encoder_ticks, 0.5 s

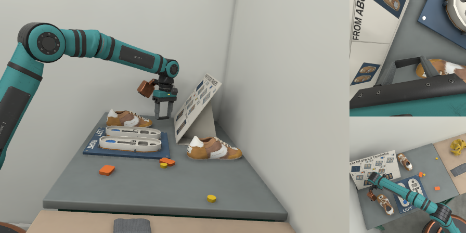R joints -28 21 81 0 78 -90, 770 378 61, 0 0 -100, -88 -47 0, 65. Camera 461 -898 394, 27 93 -24, 96 -25 10
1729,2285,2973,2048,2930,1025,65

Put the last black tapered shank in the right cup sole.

1756,2217,3060,2047,2912,1501,55
